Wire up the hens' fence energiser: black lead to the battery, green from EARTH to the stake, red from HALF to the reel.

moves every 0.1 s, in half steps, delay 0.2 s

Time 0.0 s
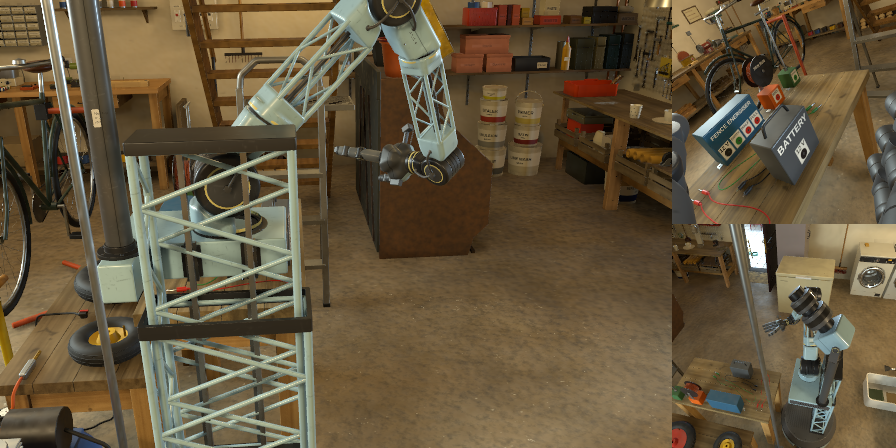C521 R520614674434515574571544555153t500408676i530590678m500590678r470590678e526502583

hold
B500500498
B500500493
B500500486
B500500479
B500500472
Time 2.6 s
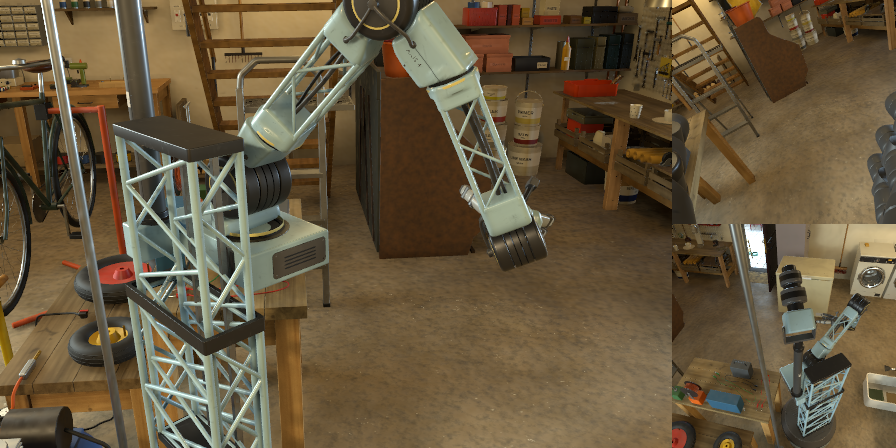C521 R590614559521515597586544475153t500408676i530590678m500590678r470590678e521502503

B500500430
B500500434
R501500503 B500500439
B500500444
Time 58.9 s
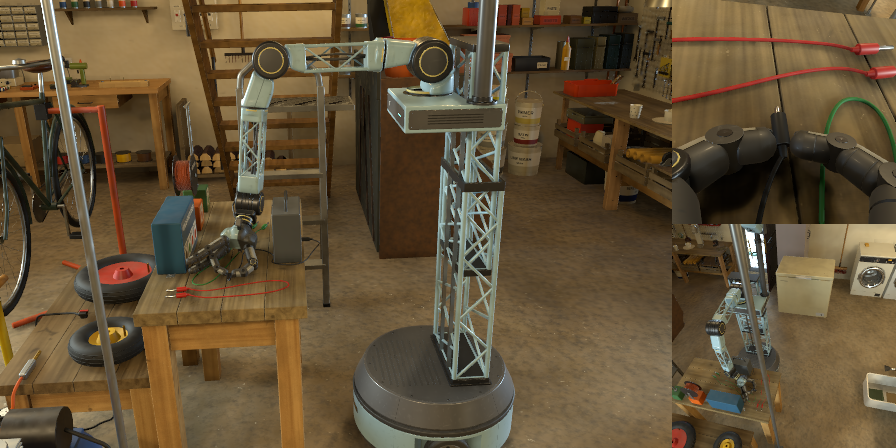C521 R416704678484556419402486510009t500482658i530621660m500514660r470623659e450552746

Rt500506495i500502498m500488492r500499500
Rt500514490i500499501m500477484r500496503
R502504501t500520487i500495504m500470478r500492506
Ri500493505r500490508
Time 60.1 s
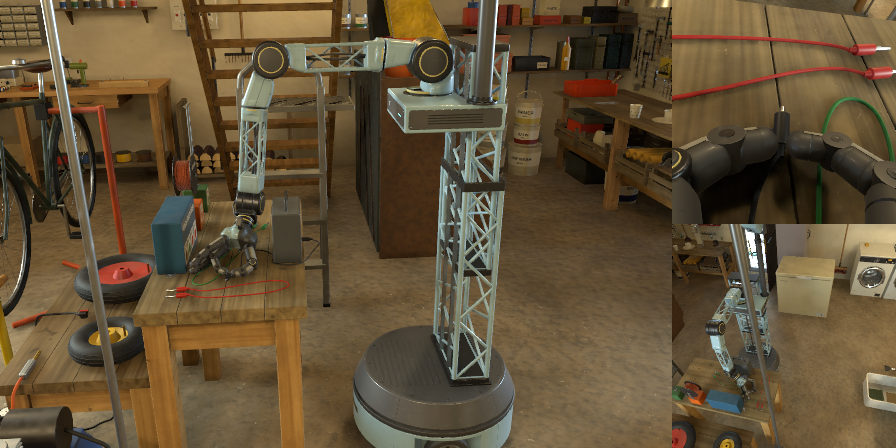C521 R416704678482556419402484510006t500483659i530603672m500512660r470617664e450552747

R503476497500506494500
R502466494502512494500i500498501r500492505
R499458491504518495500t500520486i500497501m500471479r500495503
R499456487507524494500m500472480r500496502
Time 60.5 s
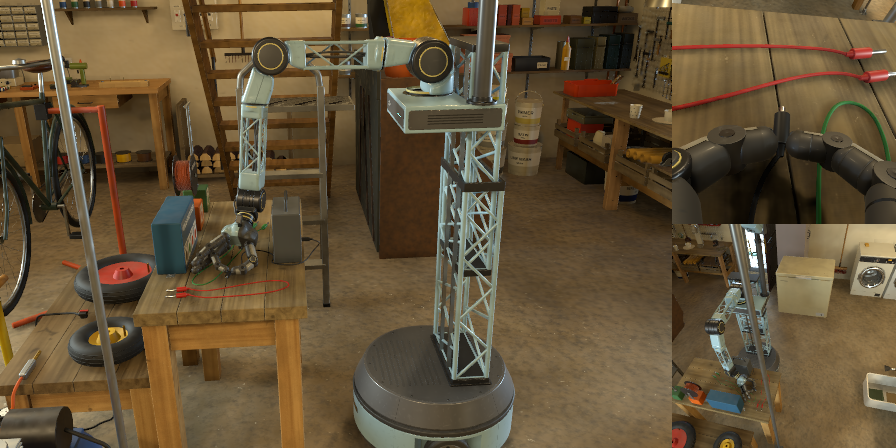C521 R416701678481556420402486513006t500483659i530599675m500512660r470610669e450549747

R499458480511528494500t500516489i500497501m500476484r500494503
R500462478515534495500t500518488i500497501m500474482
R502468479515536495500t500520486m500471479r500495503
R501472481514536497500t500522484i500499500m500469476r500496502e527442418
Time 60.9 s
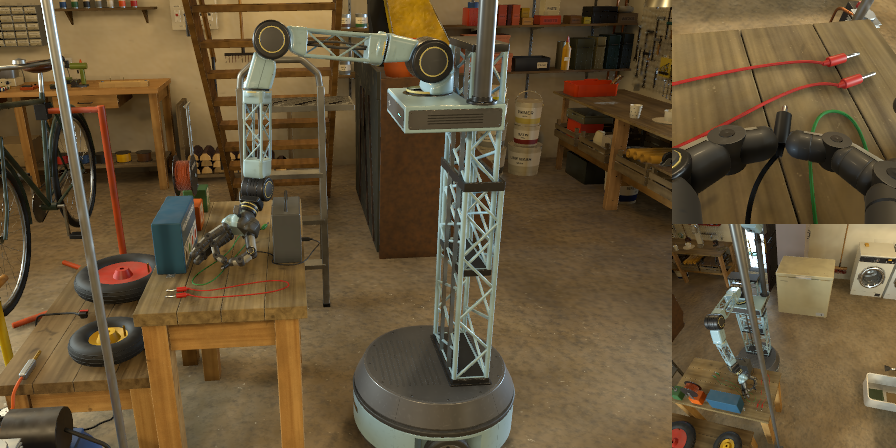C521 R416692675470562428405488530006t500483659i530595676m500512660r470602673e451537744

R499478485513538501500
R499484487512538502500i500501500
R497490490510538506500r500499500
R496496494510540508500
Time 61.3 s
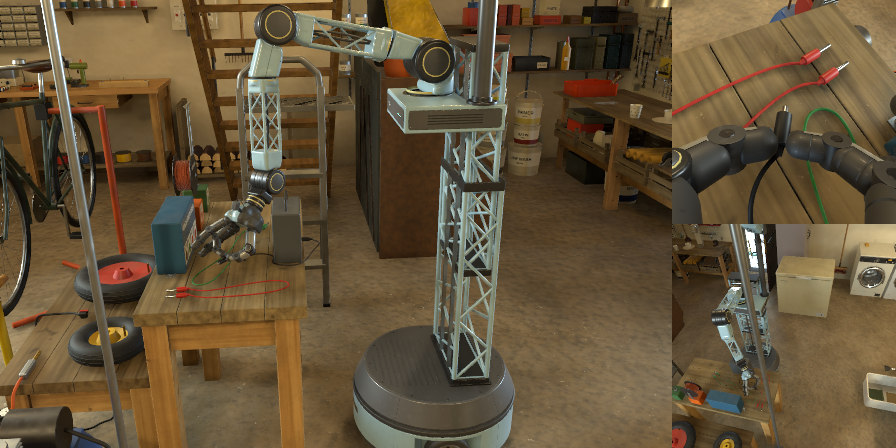C521 R416687672454568444416486553006t500483659i530594676m500512660r470598675e456526729

R497504497508540512500r500498501
R496508500508538514500
R493512506505538515500e534532412
R489512513502540516500
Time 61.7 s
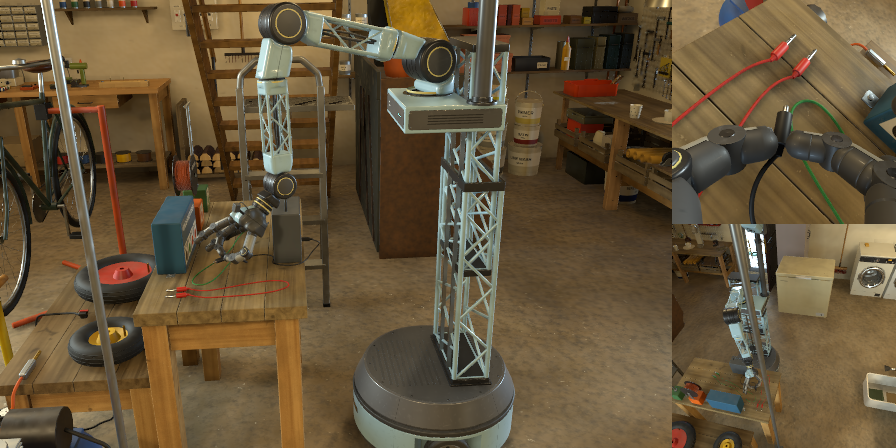C521 R415687672437568462434479572006t500483659i530595677m500512660r470596676e463524711

R482514523502540518500
R476514536500538517500
R467516554499538515500
R460516564498540512500
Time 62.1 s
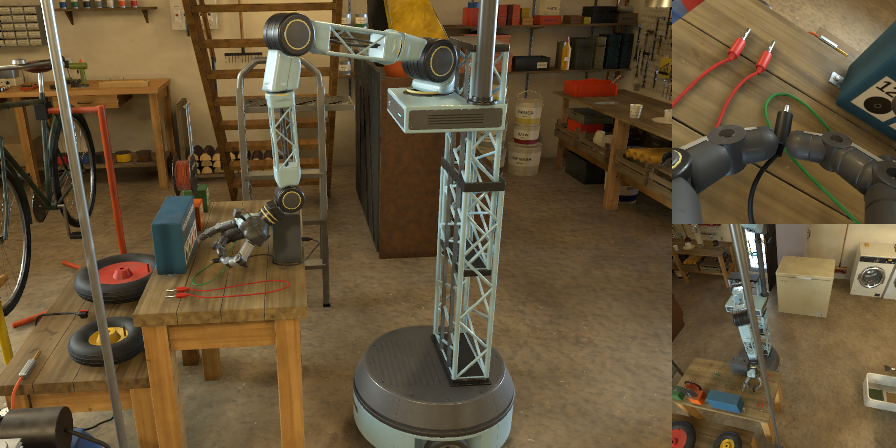C521 R412689675423561482458472586006t500483660i530595677m500511660r470595676e468530697

R456518569496538509500
R453518566496536509500e491536507
R453516555497532507500t500520485i500499500m500471479r500499500e490534509
R460512536498524506500t500521485e494526504
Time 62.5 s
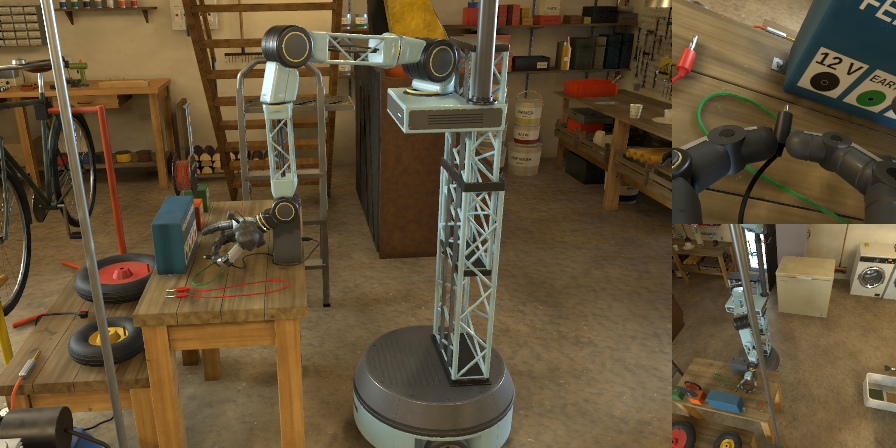C521 R403693689417555503485472595006t500483660i530595677m500511660r470595676e467538697

R471508519499516504500t500522484m500469477e493520506
R483506506499508502500t500519486i500499500m500473481r500498500e497516501
R491502501500504500500t500516489i500495502m500478486r500494502
Rt500512491i500494502m500483489r500494502
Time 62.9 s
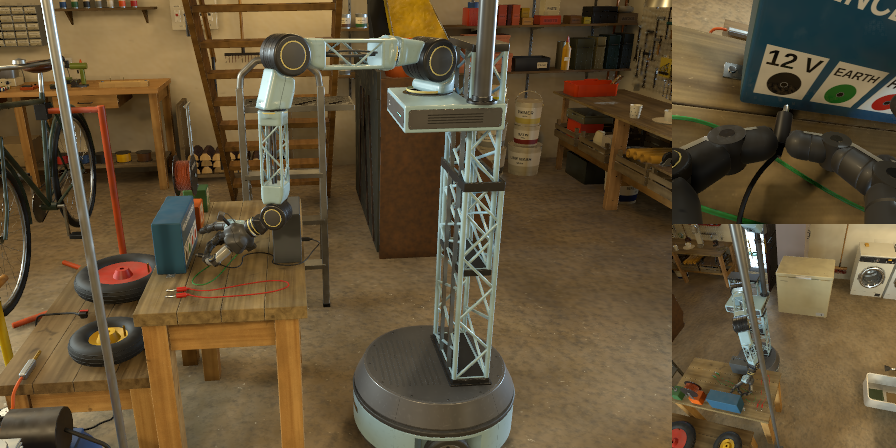C521 R396695696416552515501474596006t500483660i530593677m500511660r470594677e465544698

Rt500511492i500498501m500485491r500498501
Ri500502499r500502499
R500500500502500501500i500504499r500504499
R496498499504498500500
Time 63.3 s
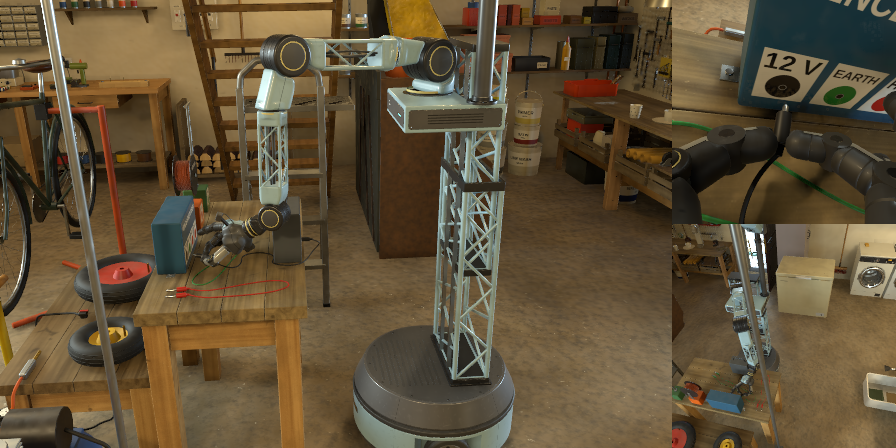C521 R395695696416553516502474596006t500483659i530589678m500512660r470589678e465544699

R492498499506496500500i500503499r500503499
R489498500507494498500
R491500501507494498500
R490498498509494499500
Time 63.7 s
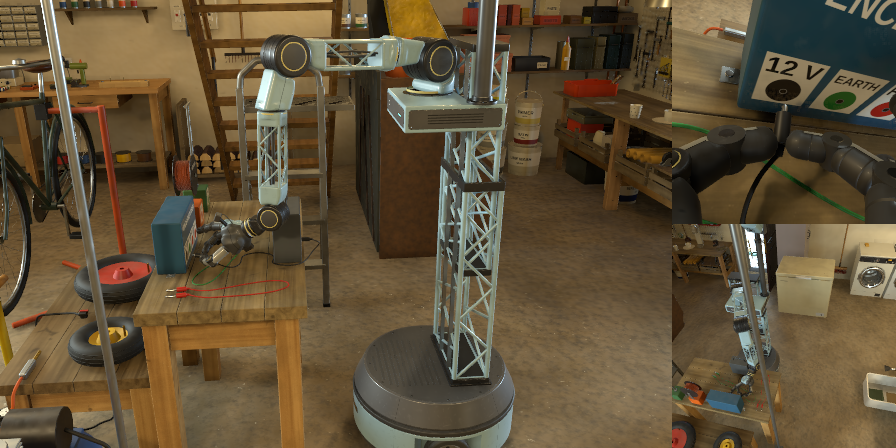C521 R394695696416552516500470596006t500483659i530593677m500512660r470593677e465544698

R492498499509494499500
R491498501509494499500
R490498503507494498500
R489500500
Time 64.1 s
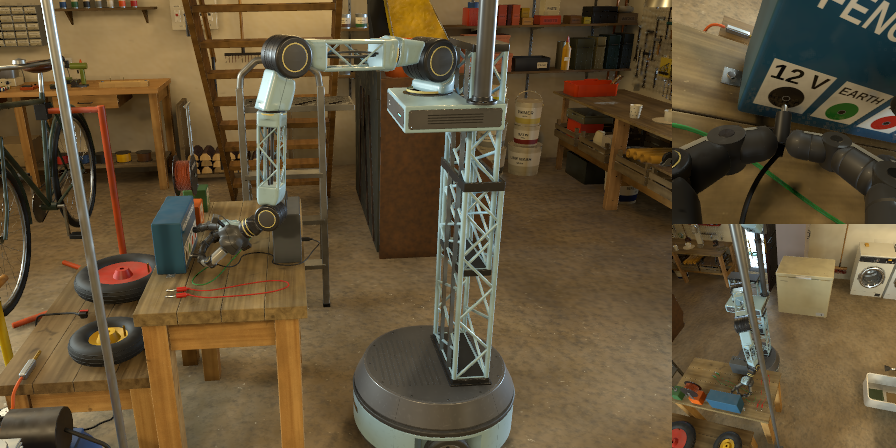C521 R392695696416552515495465593006t500483659i530594677m500512660r470594677e466545697

R488500498
R489500500
R489498500
R487498501t500513491m500481488r500501500
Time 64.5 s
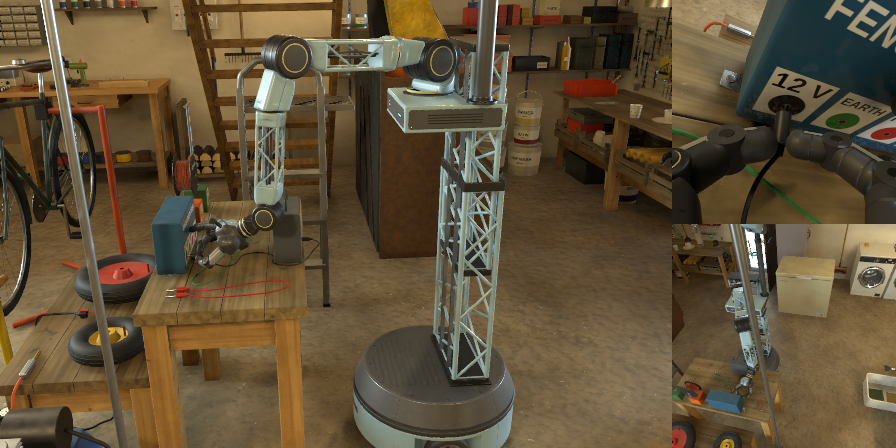C521 R390695696416552515493462592006t500483659i530594676m500512660r470594677e466545696

R500500500t500515490m500477485
R502498501t500516490
hold
R499498502t500516489
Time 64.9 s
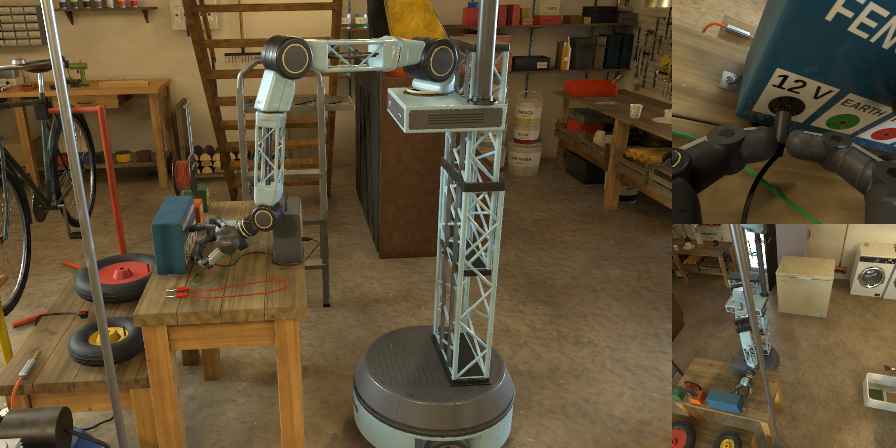C521 R390695695416552515494462592006t500483659i530594676m500512660r470595676e466545696

hold
hold
Rt500519487m500473481
R499498502500502500500t500520485m500471478
R499498504t500522485m500469477
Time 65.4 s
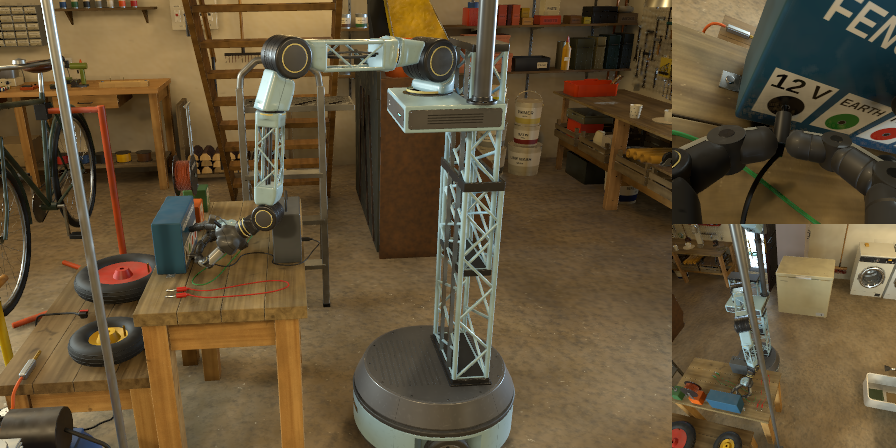C521 R390695696416552515494462592006t500483659i530594676m500512660r470595677e466545697

R497498503t500520486i500499500m500472479r500499500
R493500502t500517489i500496502m500476484r500496501
R491500501t500513491i500494502m500481488r500495502
R500500500t500515490i500497501m500479487r500498501
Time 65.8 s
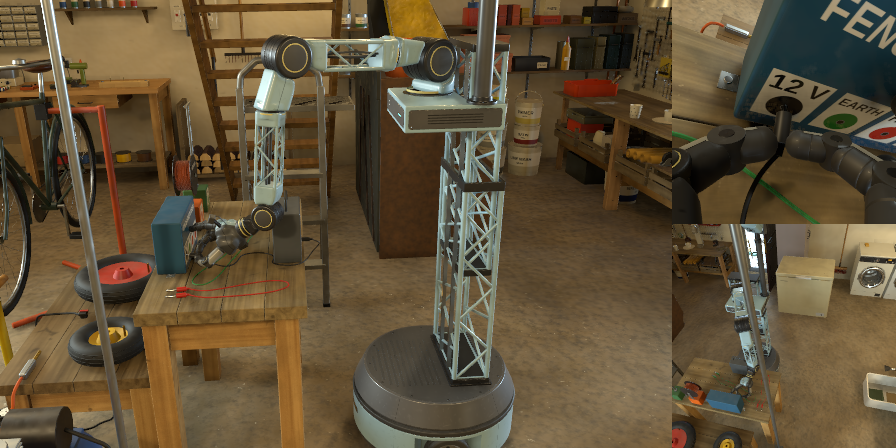C521 R390695696416552516494462592006t500483659i530594677m500512660r470594677e466545697

Rt500516489i500499500m500477485r500501500
Ri500501500r500502499
Ri500502499r500502499
Rr500502499
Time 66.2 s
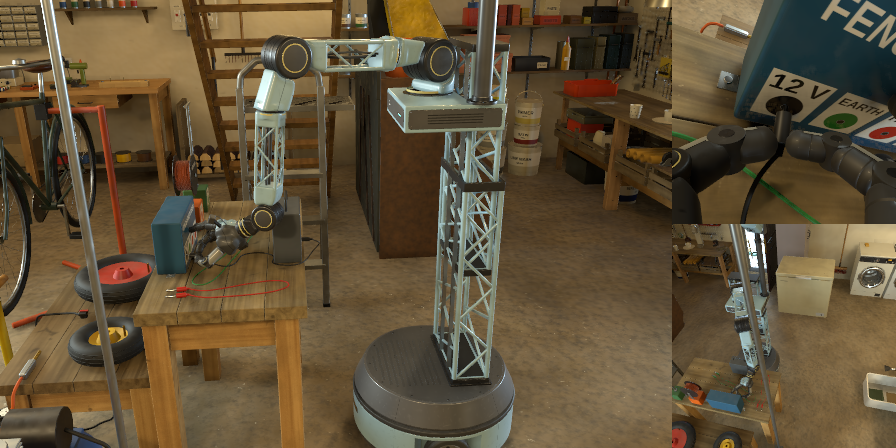C521 R390695696416552516495462592006t500483659i530592677m500512660r470592678e466545697

hold
Rt500515490m500478486
R497498501500502500500t500512492i500498501m500483489r500498501
R495498502499506502500t500511493i500499501m500484491r500499500
R493498502499508502500m500484490
R491498501501508503500t500513492i500501500m500481488r500501499
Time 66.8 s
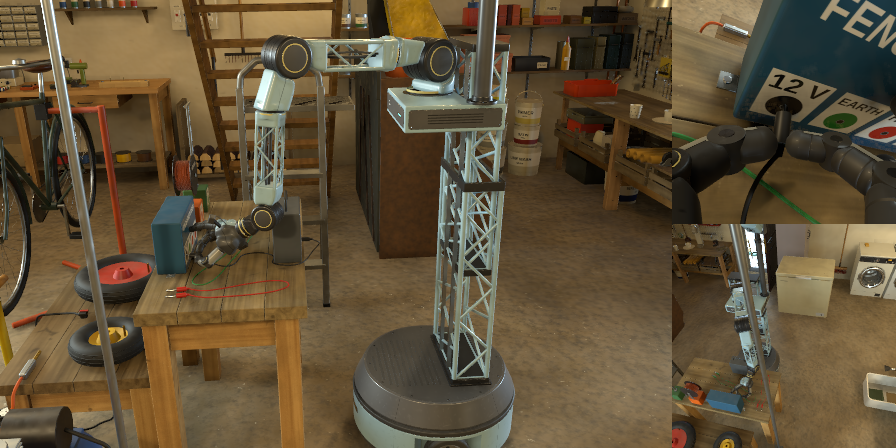C521 R390695696416552517495462593006t500483659i530593677m500512660r470593677e466545697

R487496501t500515490m500477485r500502499
R489498500499502502500t500517488i500501499m500474482
R489498500t500519487m500472479
R489498500t500521485m500470477
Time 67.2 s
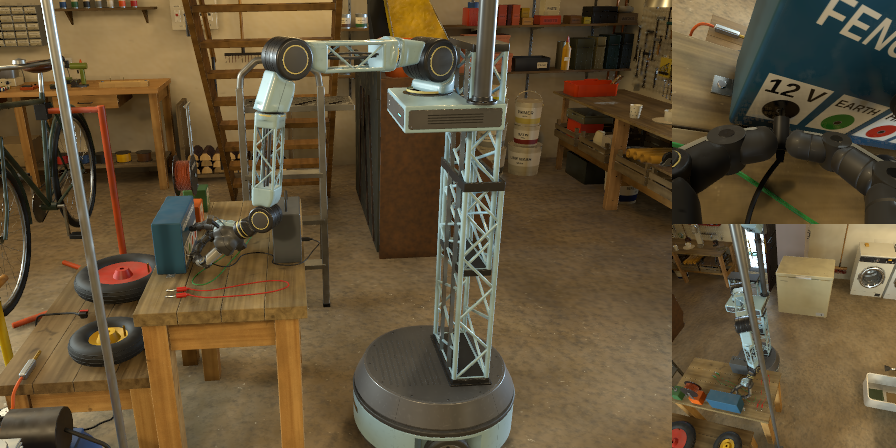C521 R388694696416551520500462593005t500483659i530593677m500511660r470593676e466546696

R487498499i500501500m500469476
R485498501
R483496500
R480496501
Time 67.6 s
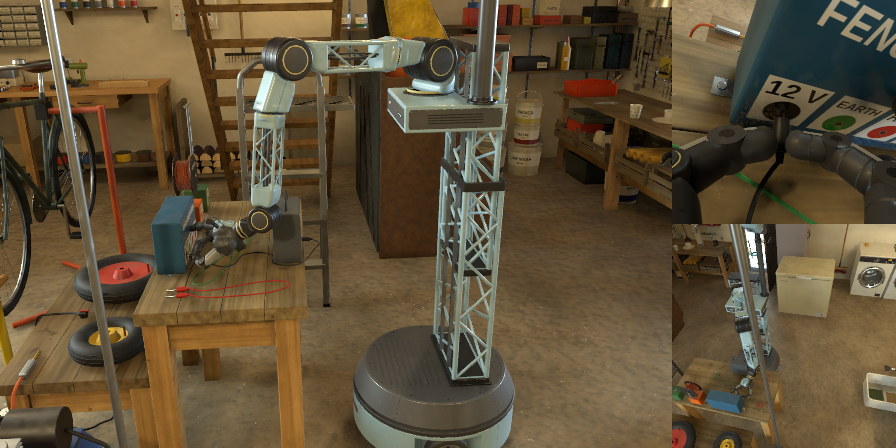C521 R388695696416551520500463593005t500483659i530595676m500511660r470594676e466546696

R483498500t500518489m500476483
R482498502
hold
R484496502t500518489m500474482
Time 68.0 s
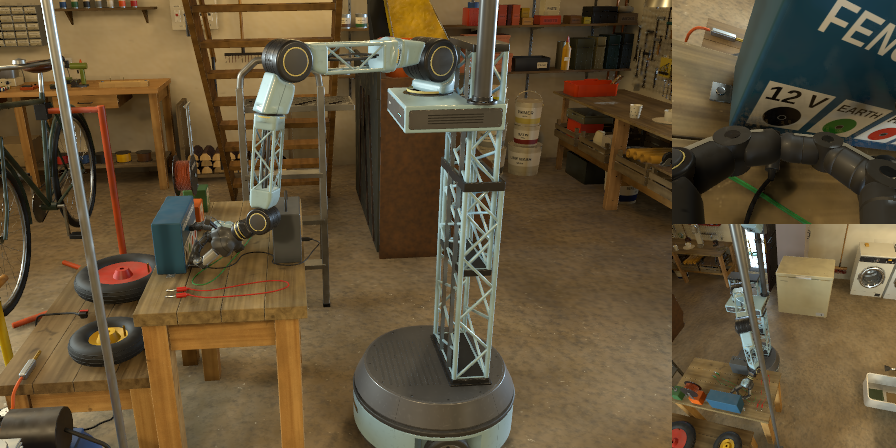C521 R387695696416550522503463593000t500488656i530597675m500505656r470594676e466547696

Rt500518488
R499500502500500500500
Rt500517488m500475481
hold
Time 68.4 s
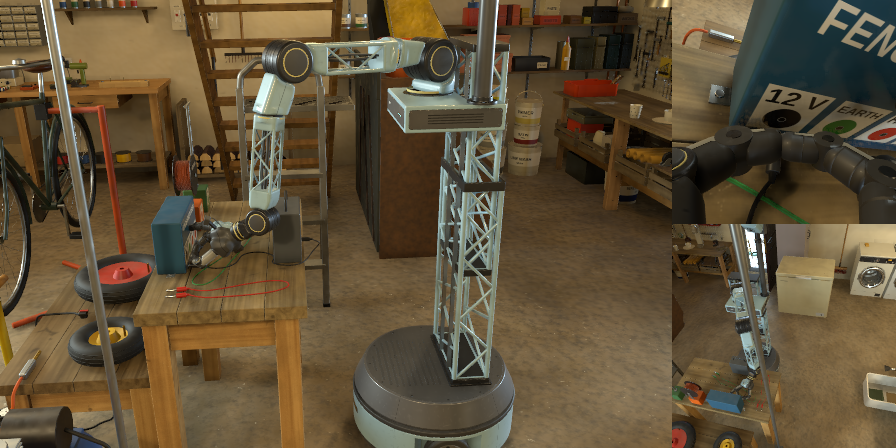C521 R387694696416549523505463593000t500488657i530597675m500505657r470594676e466548695

Rt500516488m500476481
R500500500t500515488m500477481
R501502498499498497500t500512489i500501499m500481483r500503499
R507504498494502498500t500499495i500512494m500498494r500513494
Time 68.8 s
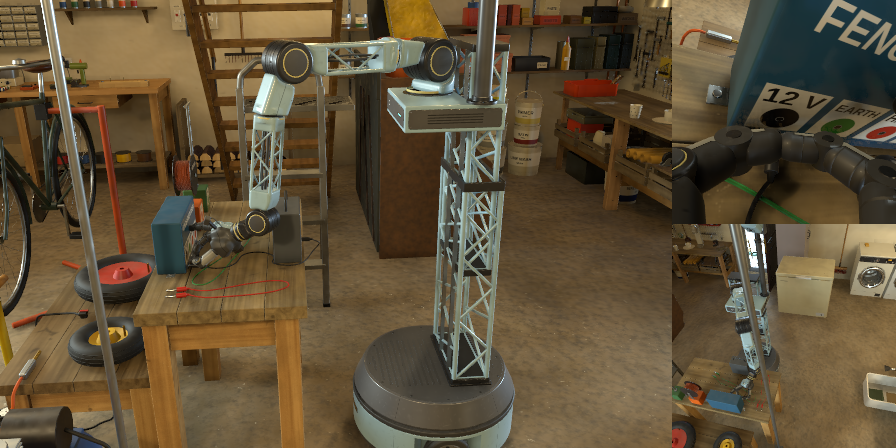C521 R387695696416549524505463593000t500488657i530595676m500505657r470594676e466548695

R512506502488506498500t500482501i500524485m500521502r500521488
R518510505482510497500t500474503m500531505r500525484
R520512503479512498500t500478503i500516489
R521512502477512500500t500488502i500509492m500514503r500511491
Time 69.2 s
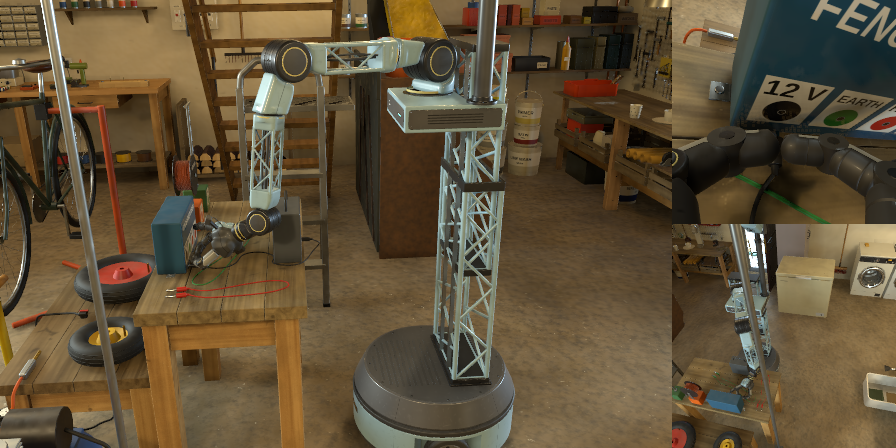C521 R388696696417551524508468595010t500480655i530612667m500514656r470610668e466548697

R518512503479512498500
R513508505484510498500t500500501m500499500
R509506504489506500500i500502499r500503497
Rt500502500m500498500
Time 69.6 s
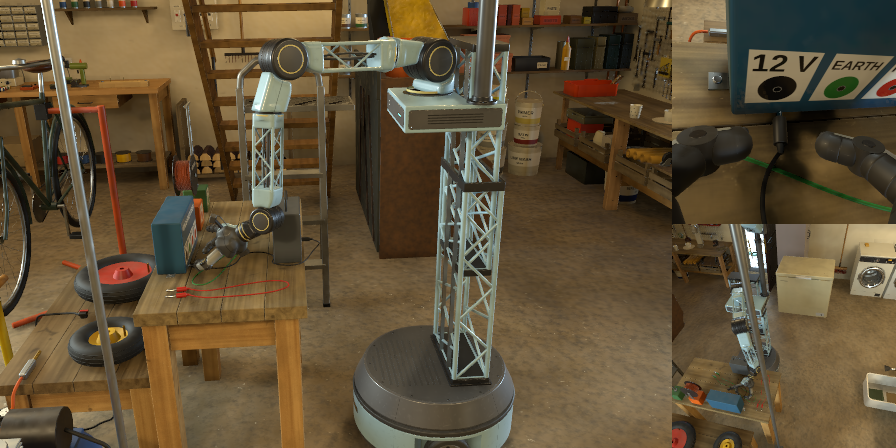C521 R392698697420555523516483597047t500464657i530623657m500534660r470622659e463547701

hold
hold
Rt500501500m500499500
R498500499500502500500t500504500m500497500r500503498
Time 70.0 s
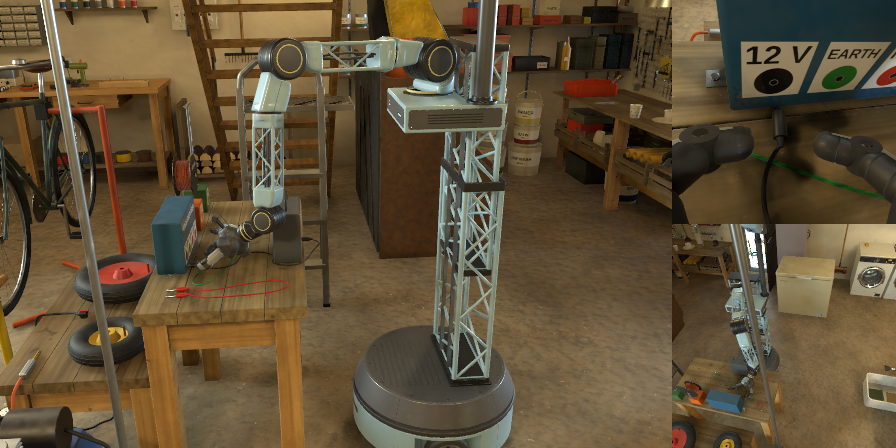C521 R393699697420556522518486597044t500465658i530625657m500532660r470622659e462547703

R496502500500504500500t500507500m500494500
R493504502500506500500t500506500m500491500
R492506503500508500500m500495500
R491506501500508500500t500503500m500495500
R491504501500508500500m500496500
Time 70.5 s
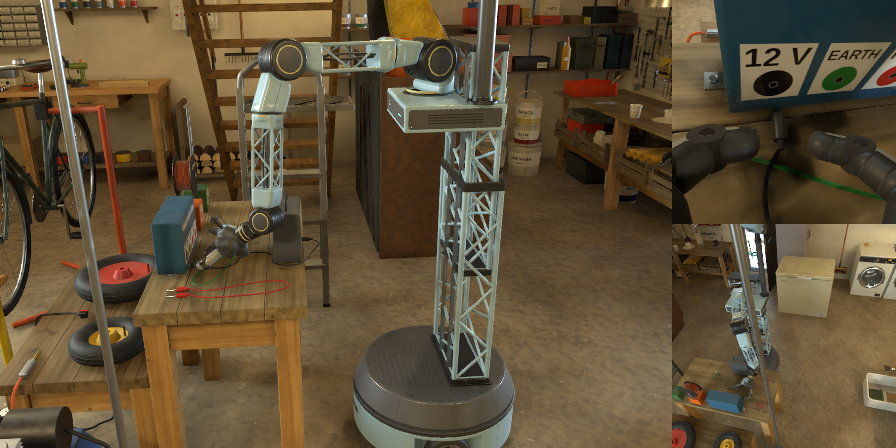C521 R392699697420556524520486597033t500471658i530625657m500527660r470624657e462548703

R491504501500508500500t500503500
R491504501500508500500t500504500
R491504501500508500500t500500499m500498499
R493504502500508500500t500505498i500497502m500491496r500496504
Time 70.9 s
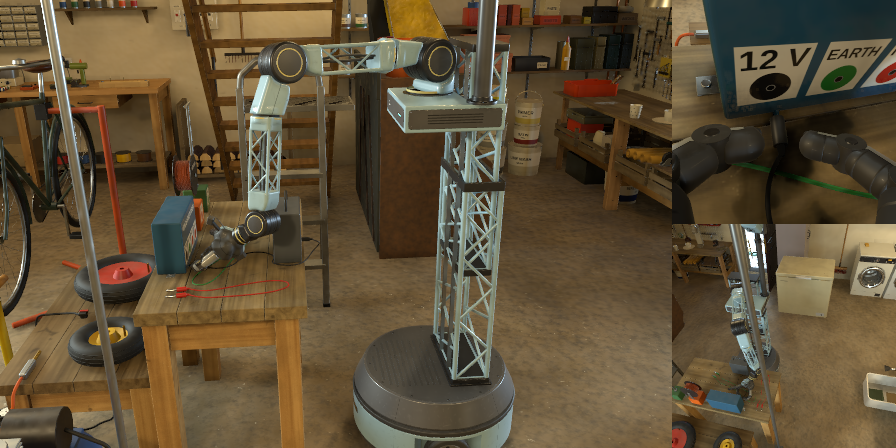C521 R391700697422556529526486596025t500473658i530625657m500521660r470625657e462550702

R493506502500506500500t500502500i500499500m500501500r500501500
R497508501t500503499i500499500m500497499r500499501
R500510500t500500501i500502498m500504502r500501499
R500508500i500502499
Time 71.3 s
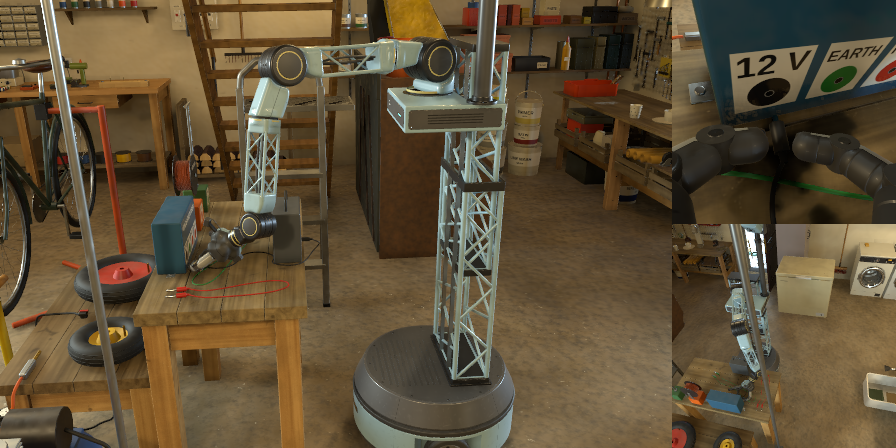C521 R389701698424556533531486594017t500477657i530622659m500516658r470624658e462552702

R500508500r500503497
R500508500
R500510500m500501500
R500510500r500502498
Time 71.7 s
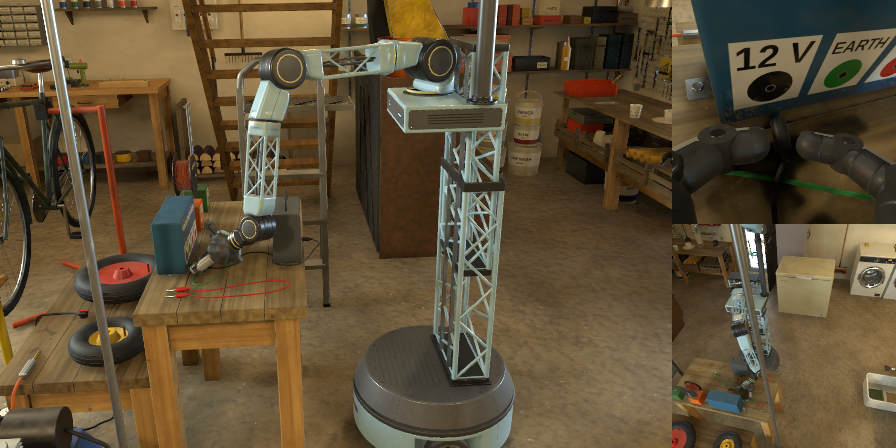C521 R389703698424556533531486594020t500477658i530626656m500520660r470622659e462554702

R500510500r500502498
R500500500r500502497
hold
Rr500503497
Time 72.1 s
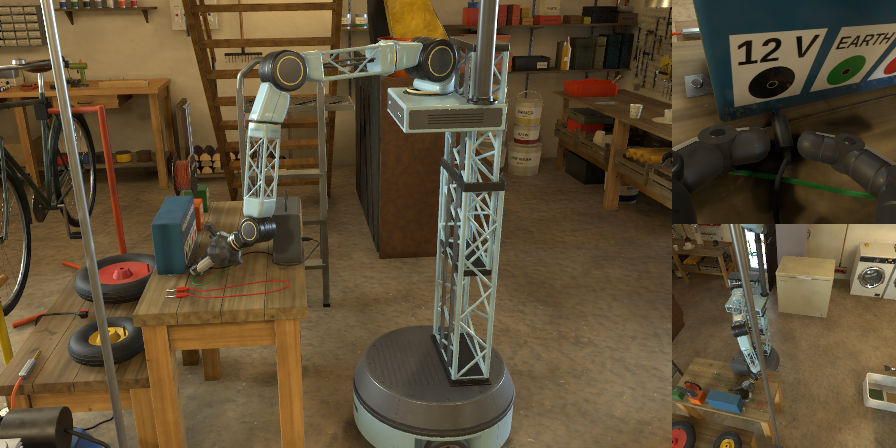C521 R389704697424555534531486594020t500477658i530625657m500521660r470623658e462556702

Rr500504496
hold
Rr500504495
Rr500504495
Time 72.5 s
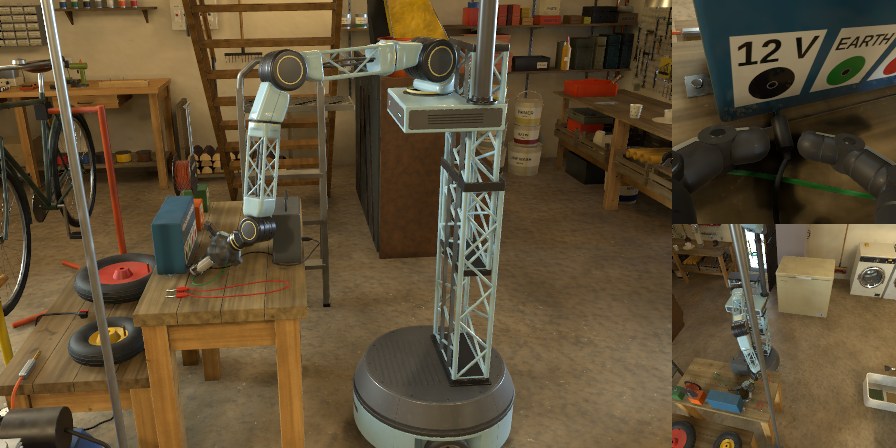C521 R389704697424556533531486594020t500477658i530625657m500521660r470623659e462555702

R500504500r500505494
Rr500505494
Rr500505494
Rr500505493
R501504503r500505493
Rr500505492
Rr500506492
R502504501r500507491
Rt500503500m500497500r500502498
Rt500505500m500495500r500500499
Rr500499501
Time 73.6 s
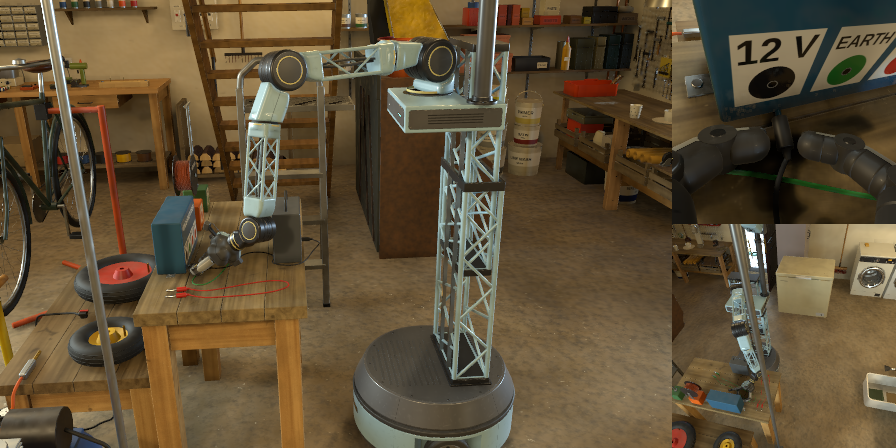C521 R389704697424556533531486594020t500477658i530625657m500521660r470626656e462555702

Rt500504500m500495500
R502504501t500504500m500495500
Rt500504500m500495500
Rt500504500m500500501
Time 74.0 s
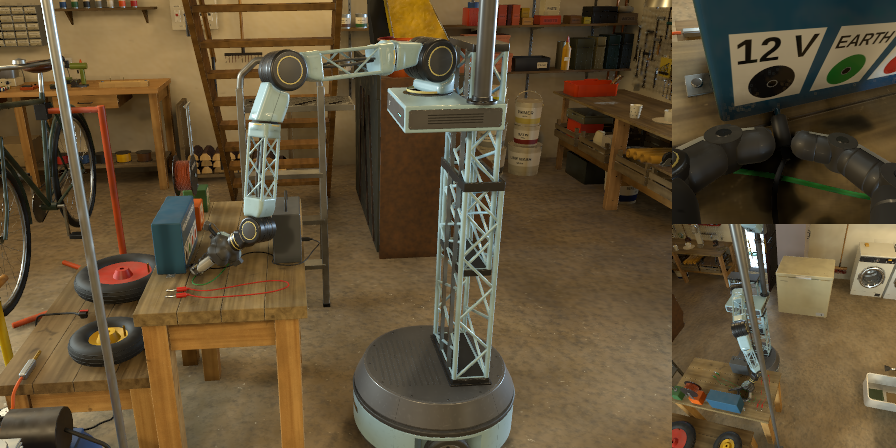C521 R389704697424556533531486594011t500481658i530625657m500515660r470624657e462555702

Rt500503498m500494497
Rt500511493i500496503m500481489r500497503
Rt500518488i500493506m500471480r500493506
Rt500521486i500492506m500469477r500490508
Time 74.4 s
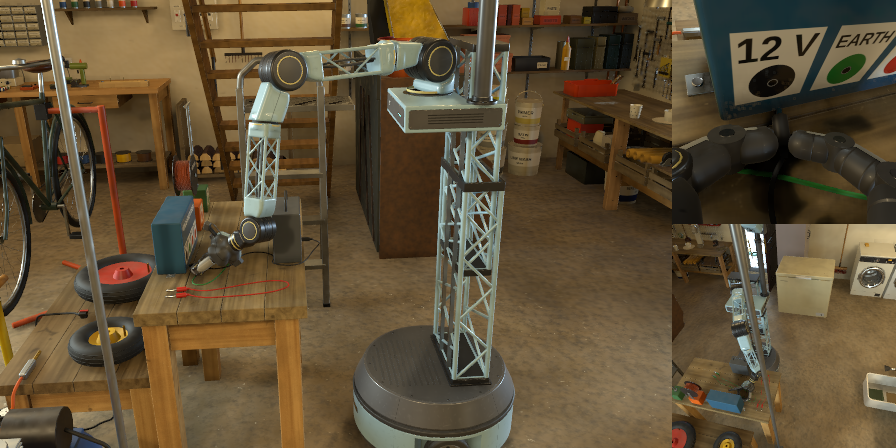C521 R389704697424556533531486594007t500483659i530625657m500513660r470624658e462555702

Ri500492506m500469477r500489509
Rt500522485i500492506m500468477r500489509
Ri500492505r500489508
Ri500492505m500468476
